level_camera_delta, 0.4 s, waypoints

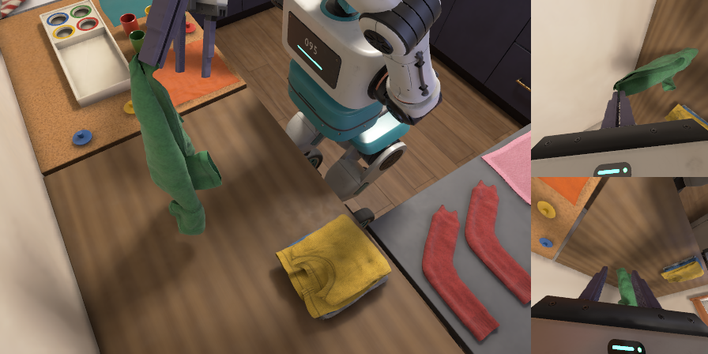R -168 560 622, -13 83 -55, 93 -8 -35, 56. L -155 325 386, -39 64 -67, 31 77 55, 4. Base. Camera 808, -1 86 52, 100 1 0

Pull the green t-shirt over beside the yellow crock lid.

R502494443463491518497 L501522481498469499497 B500500500
